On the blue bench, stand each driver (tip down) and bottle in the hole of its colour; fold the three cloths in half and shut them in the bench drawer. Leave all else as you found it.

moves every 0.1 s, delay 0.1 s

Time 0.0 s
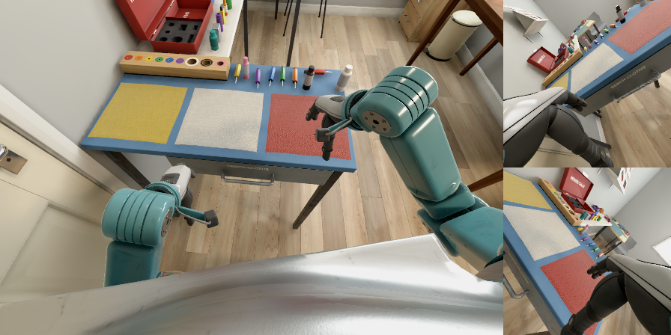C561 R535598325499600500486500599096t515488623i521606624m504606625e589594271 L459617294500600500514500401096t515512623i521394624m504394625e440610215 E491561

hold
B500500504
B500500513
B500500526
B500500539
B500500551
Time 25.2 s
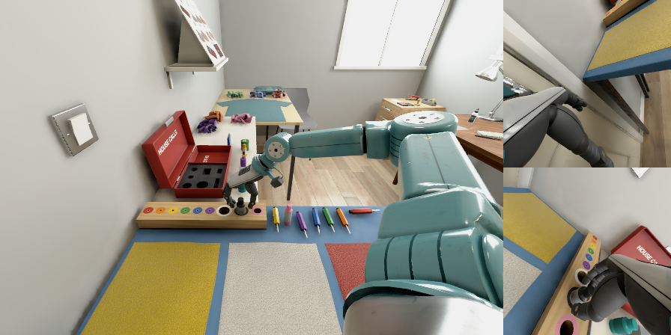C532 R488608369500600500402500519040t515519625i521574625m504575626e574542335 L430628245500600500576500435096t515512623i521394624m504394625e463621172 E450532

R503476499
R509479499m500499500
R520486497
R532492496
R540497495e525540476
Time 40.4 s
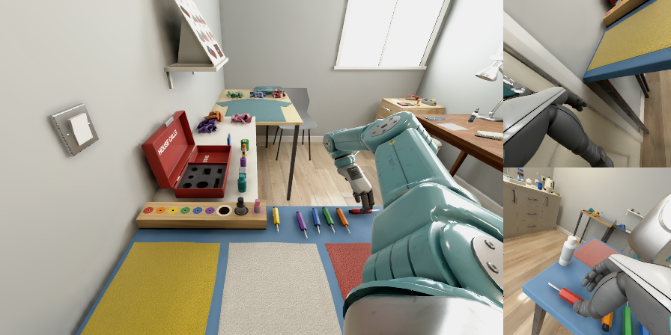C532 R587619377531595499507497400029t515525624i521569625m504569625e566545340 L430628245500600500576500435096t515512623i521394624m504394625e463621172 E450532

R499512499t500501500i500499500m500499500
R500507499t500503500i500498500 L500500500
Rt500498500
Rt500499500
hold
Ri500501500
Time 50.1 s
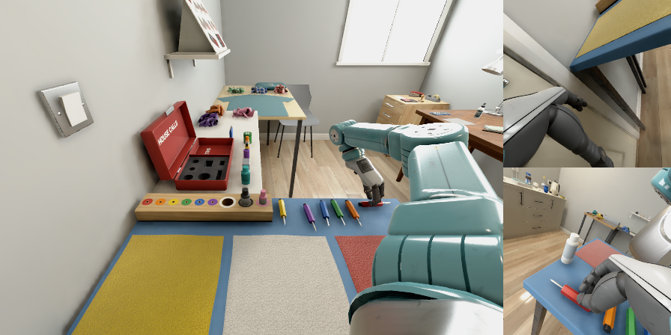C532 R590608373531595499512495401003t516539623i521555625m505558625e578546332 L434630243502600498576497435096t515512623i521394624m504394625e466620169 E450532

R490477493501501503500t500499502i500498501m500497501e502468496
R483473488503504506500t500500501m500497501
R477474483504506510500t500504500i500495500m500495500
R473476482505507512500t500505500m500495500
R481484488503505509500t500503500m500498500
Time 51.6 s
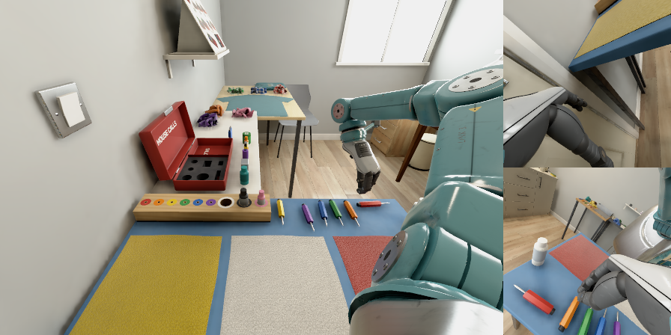C532 R575592366516599504504504400000t515541624i521551626m504550625e581523326 L434631243502600498576497435096t515512623i521394624m504394625e466620169 E450532

R489501499 B492492500
R487500499 B491492500
R486500499 B490491500
R485500499 B490490500
R484500500 B489489500
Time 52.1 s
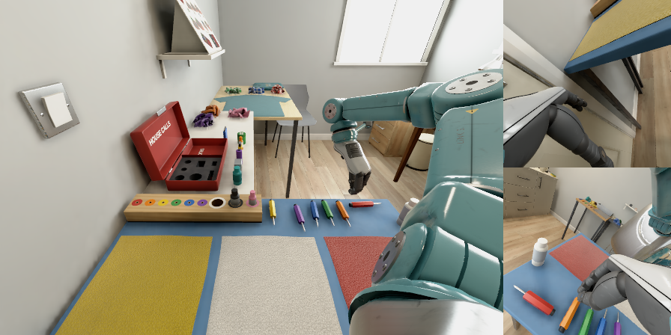C532 R568592365516599504504504400000t515541624i521551626m504550625e580525327 L434630243502600498576497435096t515512623i521394624m504394625e466620169 E450532

R484500499 B489489500
R484500498t500503499 B489489500
R484500499i500498499 B489489500
R484501499 B489489500
R486500499e496503504 B490490500
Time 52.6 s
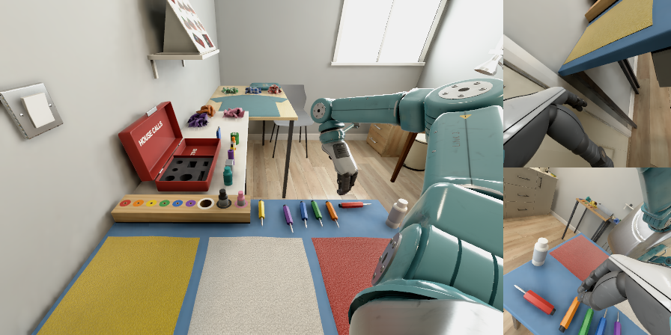C532 R560592365516599504504503400000t515541624i521551625m504550625e579528329 L434631243502600498576497435096t515512623i521394624m504394625e466620169 E450532

R487500499 B490491500
R487500499 B491492500
R489500499 B493493500
R491500500 B494494500
R493500500 B495496500
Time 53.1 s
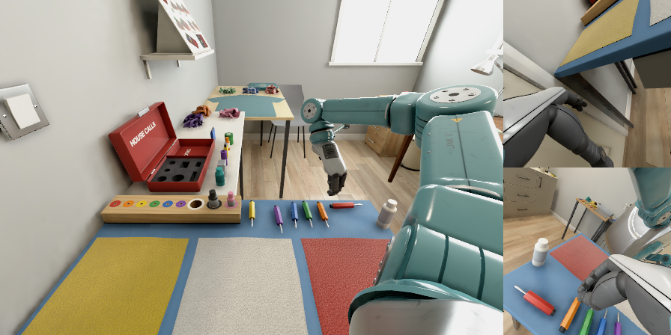C532 R553593364516599504504503400000t515541624i521551625m504550625e577530331 L433631243502600498576497435096t515512623i521394624m504394625e466620169 E450532

R496500500i500497499 B497497500
hold
hold
R499500500t501504499
hold
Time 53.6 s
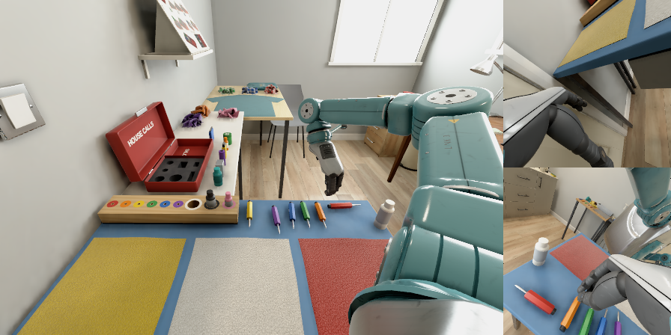C532 R552593364516599504504503400000t515541624i522551625m504550625e577531331 L434631243502600498576497435096t515512623i521394624m504394625e467620169 E450532

hold
hold
hold
Rt500503499
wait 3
R504502502499500500500i499498499m500501500
R508505504t500501500i500501500m500502500e497498502
R513509507498499500500t500494500i500509501m500508500e495496502
R516510509497499501500t500496500i500505500m500505500e492496504
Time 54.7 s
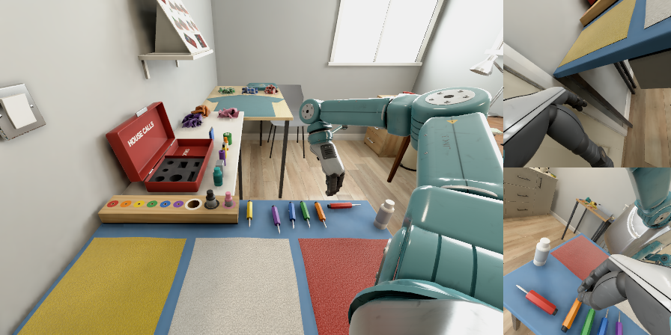C532 R553594365516599503504502400000t515541624i521552625m504551625e577531332 L433631243502600498576497435096t515512623i521394624m504394625e466620169 E450532

R518511510497499501500t500492501i500508500m500509501e493500504
R518512510497499500500t500497501i500502500m500503501
R517512510497499500500t500493500i500507500m500507500
R516513509497499500500t501498500i500502500m500502500
R511513506t501493500i500506500m500507500
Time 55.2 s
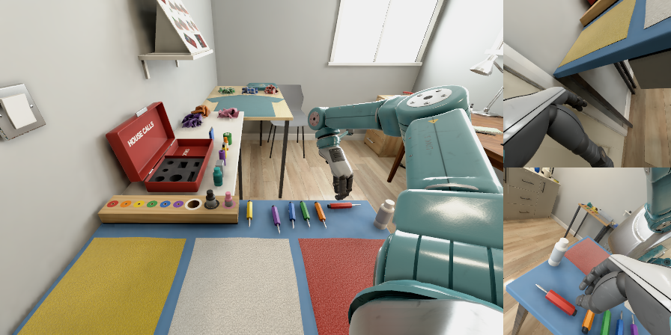C532 R563600370515599497506496400014t515533624i521561626m504561625e572533335 L433631243502600498576497435096t515512623i521394624m504394625e466620169 E450532

R507514504500499500500t500493500i500506500m500507500
R503515502t500494500
R501516501
R500514501
R500512500
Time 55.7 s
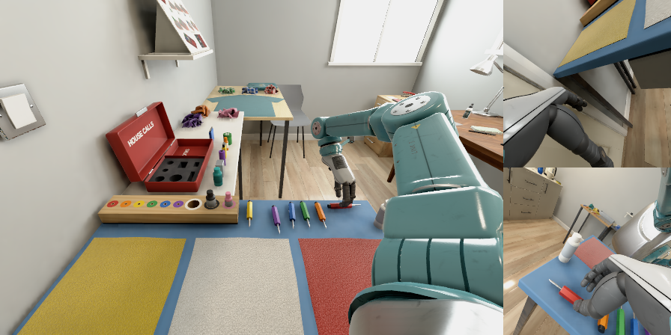C532 R566607372515599496507495400027t515526624i521568626m504568625e570535336 L433631243502600498576497435096t515512623i521394624m504394625e466620169 E450532

R500510500
R500508500
R500505500
R500503500
R500502500
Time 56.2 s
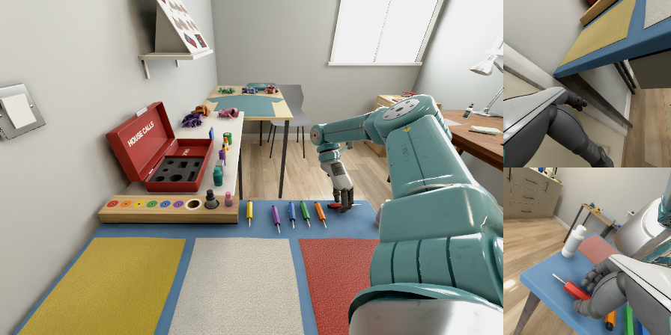C532 R566612372515599496507495400028t515525624i521568626m504569625e568537337 L434631243502600498576497435096t515512623i521394624m504394625e466620169 E450532

hold
hold
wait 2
R500501500
hold
hold
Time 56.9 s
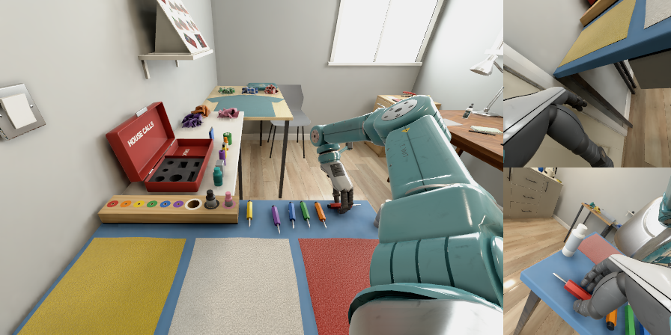C532 R566613372515599497507495400028t515525624i521568626m504569625e568537337 L433631243502600498576497435096t515512623i521394624m504394625e466620169 E450532

R500501500
R500502500
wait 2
R500502500
hold
Rt500499500
hold
Rt499498500
Rt499501501i500497500m499498500
Rt500504500i500494500m500495500
hold
Rt500505500i500494500m500495500
Ri500494500m500495500
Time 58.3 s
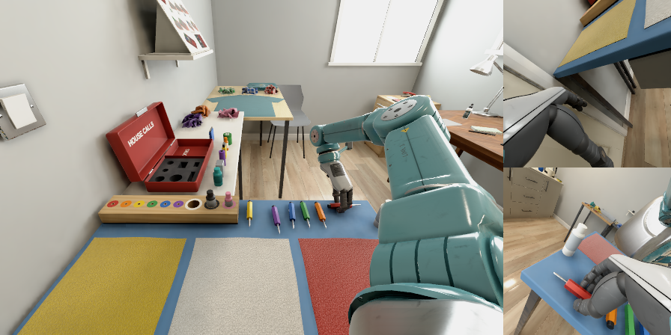C532 R566613372515599497507496400021t516527624i521563626m504564625e568537338 L434631243502600498576497435096t515512623i521394624m504394625e467620169 E450532

Rt499505500i500494500m500495500
Rt499507500i500493500m500495500
Rt499503499i500499499m500495500
Rt500506498i499496498m500499499
Rt500511497i499493498m500499499
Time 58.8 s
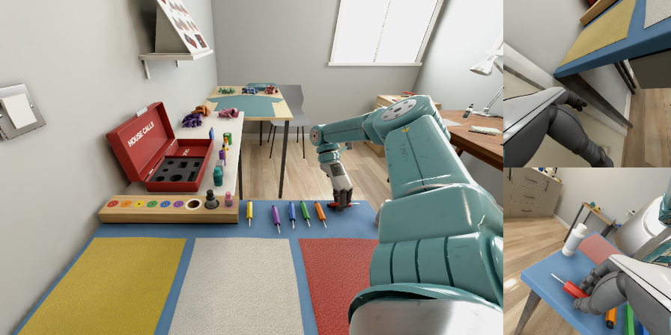C532 R566613372515599497507496400016t516528626i522558627m504559626e568537338 L434631243502600498576497435096t515512623i521394624m504394625e467620169 E450532

Rt501517496i499490497m500498498
Rt501518495i499489496m500496498
hold
hold
R501500499
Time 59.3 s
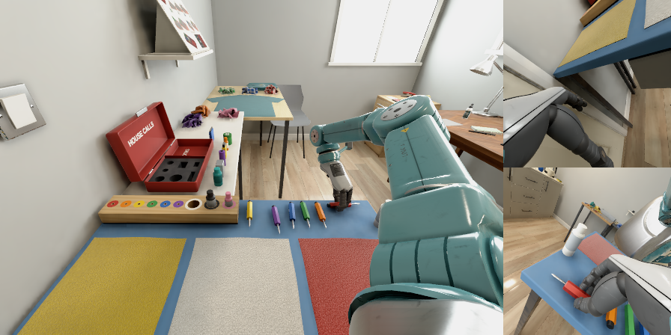C532 R566613372515599497507496400014t515529625i521557626m504559625e568537338 L434631243502600498576497435096t515512623i521394624m504394625e466620169 E450532

R501498499
R500496499
R500494500
R500492500
R500491500
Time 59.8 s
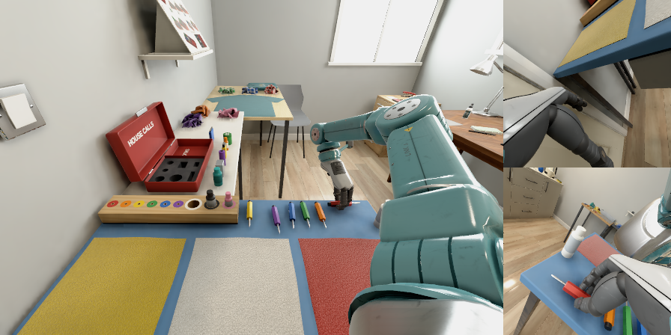C532 R566610372515599497507496400013t515529625i521557626m504559625e569536337 L434631243502600498576497435096t515512623i521394624m504394625e466620169 E450532

R500490500
R500491500
hold
R500498500
hold
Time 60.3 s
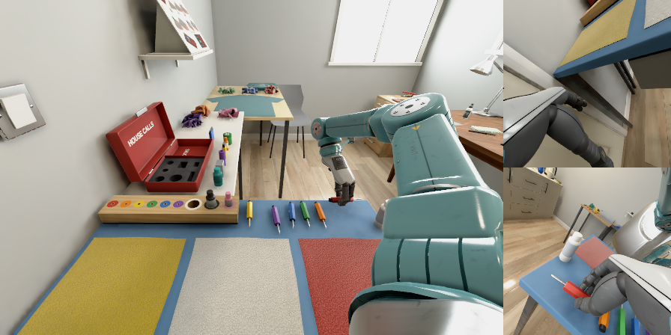C532 R566607372515599496507495400013t515529625i521557626m504559625e570536336 L433631243502600498576497435096t515512623i521394624m504394625e466620169 E450532

hold
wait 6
R497495498
R495490496
R492483495e506493495
R489479494500500501500e505489495
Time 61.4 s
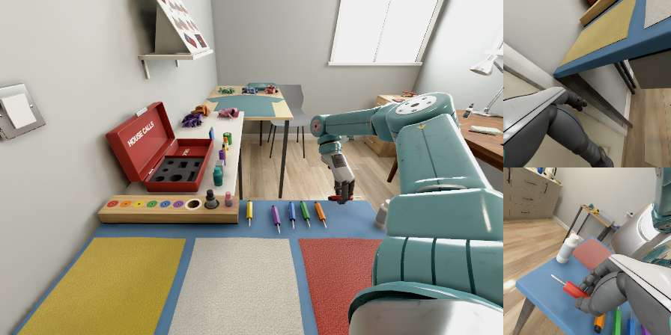C532 R564604371514599497507496400013t515529625i521557626m504559625e572535335 L433631243502600498576497435096t515512623i521394624m504394625e466620169 E450532

R488479493501502503500e509489492
R489483492503504506500e512487490
R489488492505506510500e515485487
R489490492506508513500e516483485
R489491492506509514500
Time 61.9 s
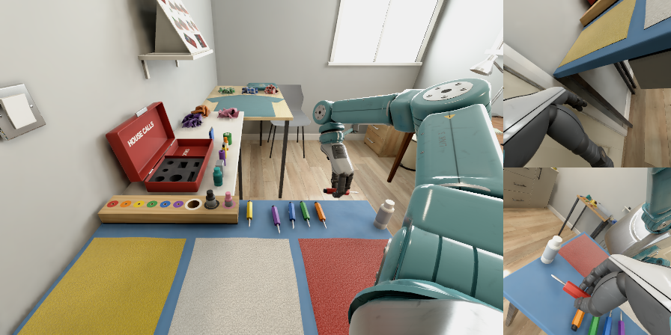C532 R558595367504600502501502400013t515530625i521557626m504559625e577529331 L433631243502600498576497435096t515512623i521394624m504394625e466620169 E450532

R490491492507509515500
R490492492507509515500
R490492492507509515500
R489492492507510514500e519493478
R489492492507509514500e522499477
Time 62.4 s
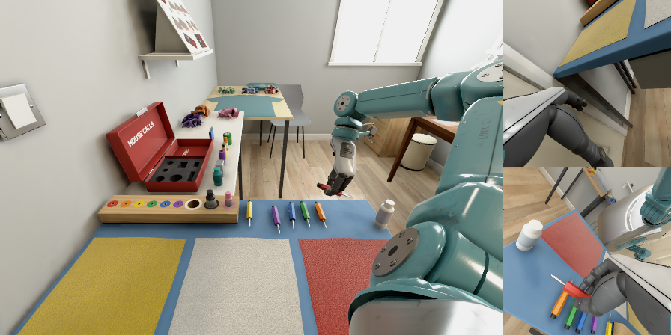C532 R550590364477596518480514403013t515530625i521557626m504559625e587518318 L434631243502600498576497435096t515512623i521394624m504394625e467620169 E450532

R489493492507509514500e522502476
R489493492507509514500e520503476
R488493492507509515500e520506475
R486493492507508515500e519509476
R483493493507508514500e518512478
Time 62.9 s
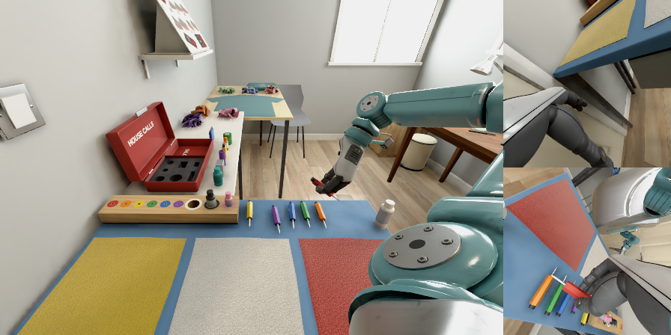C532 R544586360460585534462518409013t515530625i521557626m504559625e596520308 L434631243502600498576497435096t515512623i521394624m504394625e467620169 E450532

R478493494507509514500e516516480
R473493495507509514500e515521482
R469494495507508515500e514525485
R468494496507508515500e512528488
R468494496507509514500e510529489
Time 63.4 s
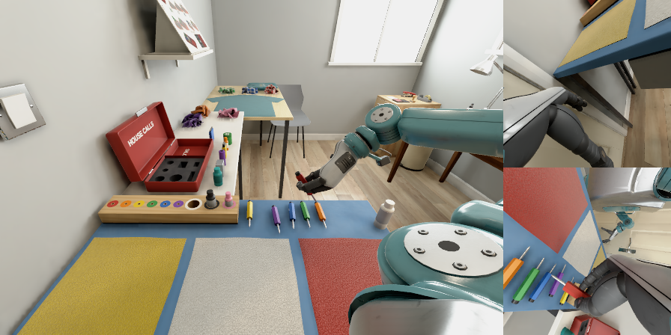C532 R530582358447567552443517419013t515530625i521557626m504559625e604529298 L433631243502600498576497435096t515512623i521394624m504394625e466621169 E450532

R467494496507509514500e507530492
R467494496508509514500e505526493
R467494496508509514500e503524496
R466495496508508514500e501522500
R466495496507508515500e498517505
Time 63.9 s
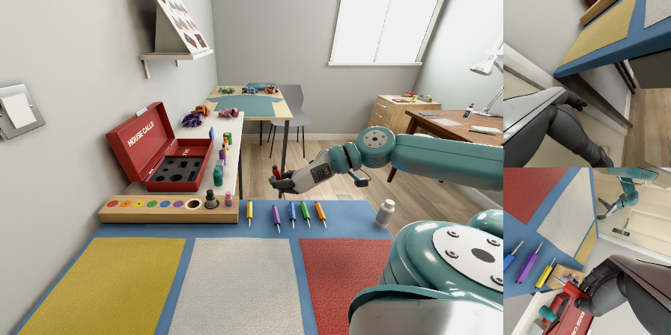C532 R512578357443544569427511432013t515530625i521557626m504559625e608543294 L434631243502600498576497435096t515512623i521394624m504394625e466620169 E450532

R466495496507509515500e497510509
R465495496508509514500
R464496497508508513500
R462498498505506509500
R458499499503503505500
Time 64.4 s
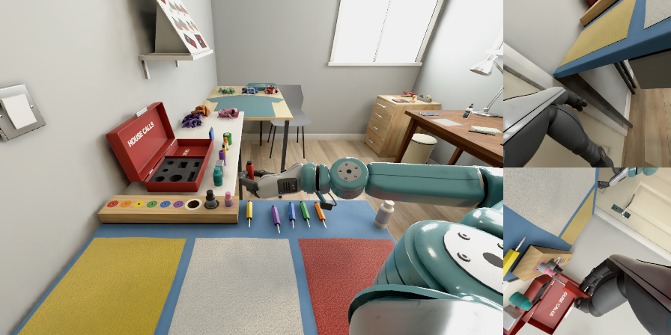C532 R494575356446520582416499445013t515530625i521557626m504559625e605549301 L433631243502600498576497435096t515512623i521394624m504394625e466620169 E450532

R454501499
R452503501
R451504501
R451504500
R452503500
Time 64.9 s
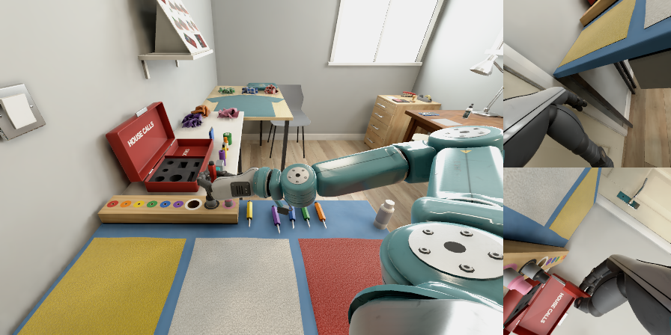C532 R469576357447518583416498446013t515530625i521557626m504559625e587545326 L433631243502600498576497435096t515512623i521394624m504394625e466620169 E450532

R452503501e454515528
R451502501500500501500e450504526
R451502500e448495523
R452503500e447493518
R452503501e447492513
